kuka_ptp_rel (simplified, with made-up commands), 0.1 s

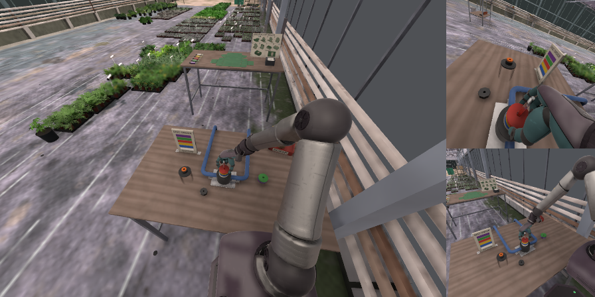R joints 7 40 18 105 -132 -38 87, 466 191 109, -25 11 -96, 41 91 0, 34, tips 16 14 124, 15 80 125, 7 45 63, -10 43 56, -22 42 50. Torso joints 744. Base. Camera 20 161 777, 66 5 -75, 8 -100 0

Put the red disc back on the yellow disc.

PTP_REL {A1 -0.08, A2 -0.19, A3 -0.04, A4 0.00, A5 -0.04, A6 -0.11, A7 0.19}
GRIP(45.2)
SET_thumb({thumb_x -0.5, thumb_y -2.9, thumb_z 0.0})
SET_index({index_x 0.1, index_y 3.5, index_z 0.0})
SET_middle({middle_x 0.0, middle_y 0.0, middle_z 3.0})
SET_ring({ring_x 0.1, ring_y -0.1, ring_z 2.0})
SET_little({little_x -0.7, little_y -0.2, little_z 1.3})
